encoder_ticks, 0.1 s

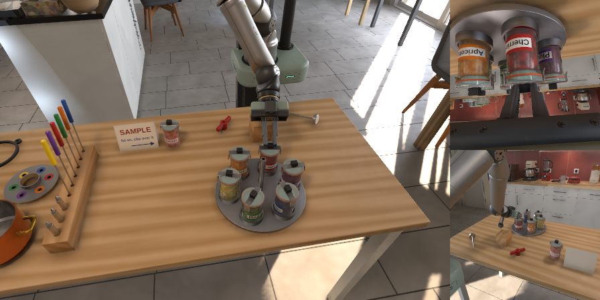R joints 55 45 50 129 -162 45 136, 607 -113 123, 85 -15 -51, 17 98 1, 17. Torso joints 513. Base. Camera 1168 -327 667, -71 10 -70, 15 99 -2
2670,2562,2619,3517,205,2559,3600,17,513,0,0,2048

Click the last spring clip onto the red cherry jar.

2671,2557,2621,3517,205,2560,3599,8,513,0,0,2048
